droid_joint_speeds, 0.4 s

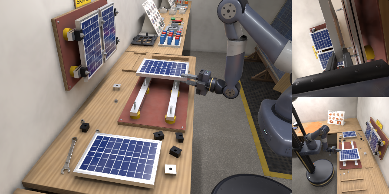R joints 26 64 121 -10 -96 -91, 504 -172 104, 96 -27 2, 2 -1 -100, 18. Torso joints 533. Base. Camera 496 846 604, 16 -84 -52, -98 -19 1

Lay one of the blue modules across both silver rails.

[0.00, 0.23, -0.11, 0.00, -0.09, -0.02, 1.00, 0.000, 0.000, 0.000, 0.000]
